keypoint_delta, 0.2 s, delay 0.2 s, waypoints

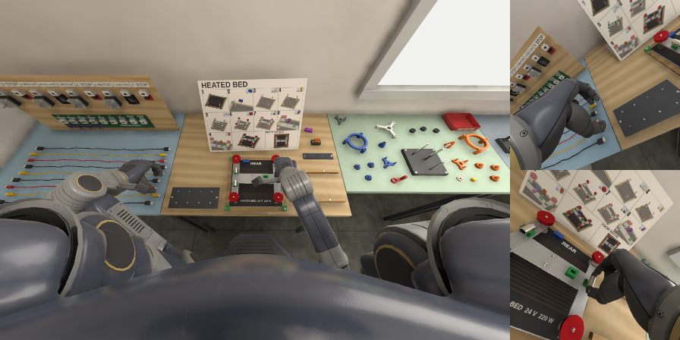R 90 610 288, -1 100 6, -2 -6 100, 11, tips 15 28 124, 15 62 126, 7 45 62, -10 42 56, -22 42 51. L -341 534 229, 0 100 0, -1 0 -100, 44, tips 15 -17 124, 24 -76 126, 6 -76 125, -10 -40 66, -22 -39 60. Base. Head 0 63. Camera 685, 0 89 45, 100 0 0

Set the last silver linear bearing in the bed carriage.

R500509500499500511499501490t500509498i501491498m500500500r500501500l501498501 L500500500501499495501499504t501501500i500499500m500500500r500500500l500500500 B501500500 E500500
